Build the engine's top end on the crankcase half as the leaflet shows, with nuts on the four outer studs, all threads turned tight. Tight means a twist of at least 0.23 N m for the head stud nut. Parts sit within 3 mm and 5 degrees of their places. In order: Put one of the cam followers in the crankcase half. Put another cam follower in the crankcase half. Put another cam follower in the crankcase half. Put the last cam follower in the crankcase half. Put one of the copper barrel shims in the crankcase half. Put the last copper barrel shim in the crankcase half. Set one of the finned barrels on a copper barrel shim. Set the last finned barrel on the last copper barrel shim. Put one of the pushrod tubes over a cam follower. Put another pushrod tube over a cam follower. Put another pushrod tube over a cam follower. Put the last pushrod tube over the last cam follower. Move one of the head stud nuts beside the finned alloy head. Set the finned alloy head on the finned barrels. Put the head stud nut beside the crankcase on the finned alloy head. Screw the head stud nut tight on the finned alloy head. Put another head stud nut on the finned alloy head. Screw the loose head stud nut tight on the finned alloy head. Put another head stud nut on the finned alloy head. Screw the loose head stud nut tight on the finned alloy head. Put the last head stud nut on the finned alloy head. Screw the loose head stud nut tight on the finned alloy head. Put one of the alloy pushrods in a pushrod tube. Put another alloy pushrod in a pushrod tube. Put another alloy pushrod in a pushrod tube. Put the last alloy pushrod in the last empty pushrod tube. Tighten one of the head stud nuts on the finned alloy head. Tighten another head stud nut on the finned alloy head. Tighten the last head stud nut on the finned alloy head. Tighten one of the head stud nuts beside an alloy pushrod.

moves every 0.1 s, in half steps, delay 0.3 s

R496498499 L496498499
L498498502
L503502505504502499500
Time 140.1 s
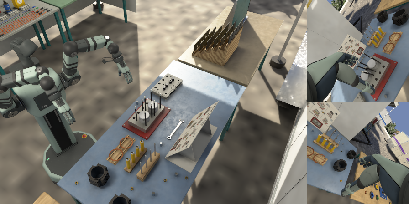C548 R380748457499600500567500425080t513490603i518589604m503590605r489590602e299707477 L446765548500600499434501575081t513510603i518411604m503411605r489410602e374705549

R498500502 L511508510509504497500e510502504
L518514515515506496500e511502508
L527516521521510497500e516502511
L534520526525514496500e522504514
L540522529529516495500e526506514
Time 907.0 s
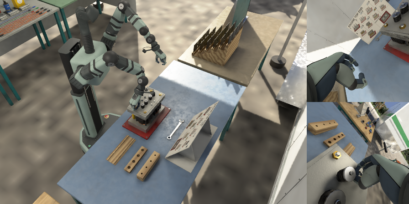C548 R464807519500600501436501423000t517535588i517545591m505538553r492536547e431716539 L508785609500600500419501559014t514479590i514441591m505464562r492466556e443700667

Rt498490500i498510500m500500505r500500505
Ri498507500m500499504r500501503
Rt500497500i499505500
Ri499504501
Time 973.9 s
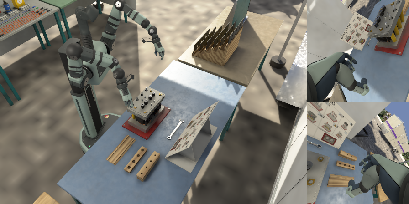C548 R456776501499600501543501410033t513508592i513570592m505537562r492534555e387693521 L505779623500600500442500582033t513492592i513430593m506464562r492466555e434696666

R489484480500478500500e468536424 L495478578500468500500e484490449
R490490486500484500500e478528450 L497480577500468500500e489494468
R497494495500490500500e490516474 L500486563500474500500e495496481
L501490545500482500500e500500490
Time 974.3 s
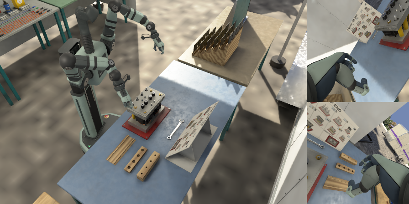C548 R454773496499600501558502418033t513508592i513570592m505537562r492534555e380699506 L504774637501600501426500568033t513492592i513430593m506464562r492466555e428691651

R500500502 L500496526e501500496
hold
hold
hold
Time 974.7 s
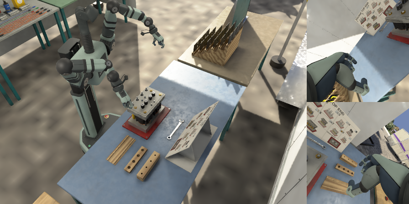C548 R454773496499600501561502421033t513508592i513570592m505537562r492534555e378701502 L505772647501600500417500556033t513492592i513430593m506464562r492466555e427691648

hold
hold
hold
hold
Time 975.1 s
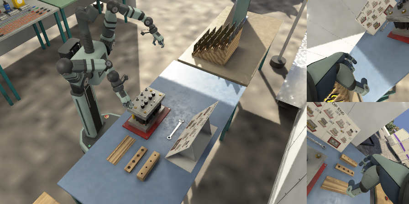C548 R453773496499600501561502421033t513508592i513570592m505537562r492534555e378701502 L504772647501600501418500557033t513492592i513430593m506464562r492466555e427691648

hold
hold
hold
hold
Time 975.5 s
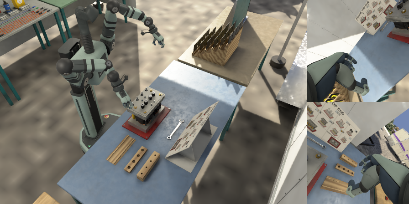C548 R454773496499600501561502421033t513508592i513570592m505537562r492534555e378701502 L505772647501600501418500557033t513492592i513430593m506464562r492466555e427691648

hold
hold
